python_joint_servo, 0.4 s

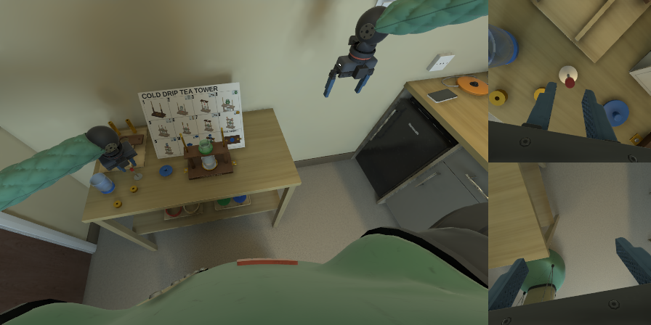R joints -40 122 18 114 104 -57 36, 662 -476 339, 0 0 -100, 0 -100 0, 110. L joints 40 61 -64 114 50 -80 82, 656 361 105, 17 9 -98, 49 -87 0, 33. Torso joints 801. Base. Camera 131 -14 808, 54 -11 -84, -19 -98 0
right.servo_j([-0.698, 2.129, 0.312, 1.988, 1.813, -0.993, 0.627])
right.gripper.move(0.110)
left.servo_j([0.704, 1.062, -1.121, 1.998, 0.875, -1.395, 1.424])
left.gripper.move(0.033)
torso.move(0.801)
base.move(0.000, 0.000, 0.000)

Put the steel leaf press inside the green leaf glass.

left.servo_j([0.682, 1.037, -1.131, 1.951, 0.839, -1.370, 1.423])
